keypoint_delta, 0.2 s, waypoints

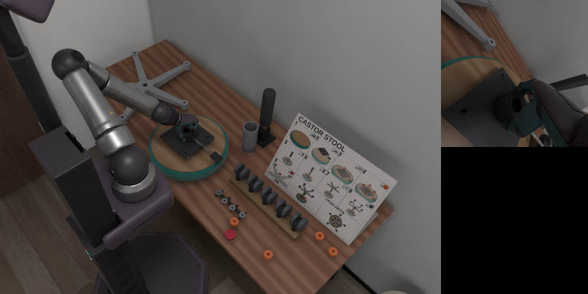R -123 1192 1049, 18 98 -12, 57 0 82, 51, tips 15 13 124, 25 82 125, 7 76 124, -10 43 56, -22 42 51. Base. Camera 1307, 1 77 64, 100 -1 0

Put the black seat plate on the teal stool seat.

R500498499512500512493499489t505556476i496469493m499474490r500499500l501499500 B500500500
